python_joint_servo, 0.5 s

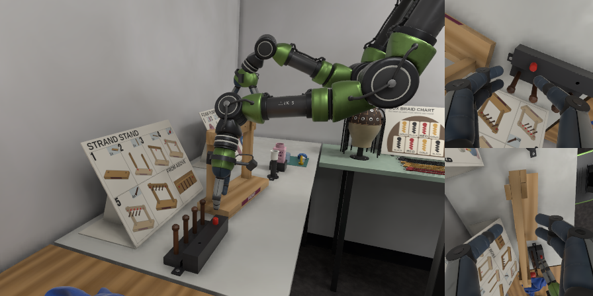R joints -16 19 93 -17 -76 -156, 623 -101 309, 0 0 -100, -99 17 0, 49, tips 0 -33 145, 12 32 146, -12 32 146. L joints 2 16 67 -27 -83 -74, 580 259 119, 16 -21 -96, -20 95 -24, 45, tips 0 32 146, 12 -31 147, -12 -30 147. Torso joints 820. Base. Camera 328 928 442, 33 -91 -25, -94 -35 3
right.servo_j([-0.276, 0.329, 1.631, -0.294, -1.320, -2.720])
right.gripper.move(0.049)
right.move_thumb(0.000, -0.033, 0.145)
right.move_index(0.012, 0.032, 0.146)
right.move_middle(-0.012, 0.032, 0.146)
left.servo_j([0.036, 0.278, 1.171, -0.473, -1.444, -1.286])
left.gripper.move(0.045)
left.move_thumb(0.000, 0.032, 0.146)
left.move_index(0.012, -0.031, 0.147)
left.move_middle(-0.012, -0.030, 0.147)
torso.move(0.820)
base.move(0.000, 0.000, 0.000)

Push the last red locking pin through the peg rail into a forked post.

right.servo_j([-0.276, 0.328, 1.632, -0.294, -1.321, -2.720])
right.move_thumb(0.000, -0.034, 0.145)
right.move_index(0.012, 0.032, 0.147)
right.move_middle(-0.012, 0.032, 0.147)
left.servo_j([-0.031, 0.320, 1.034, -0.725, -1.349, -1.350])
left.gripper.move(0.046)
